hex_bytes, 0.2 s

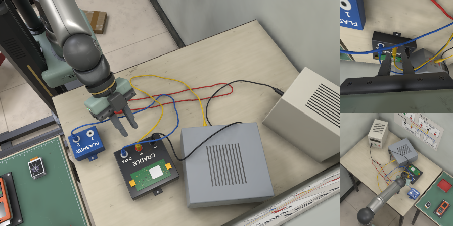R -100 665 272, 38 80 -46, 70 7 71, 23. Base. Camera 757, 1 90 43, 100 -1 0

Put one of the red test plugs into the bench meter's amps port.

81384A752811A4461DCA8800800800
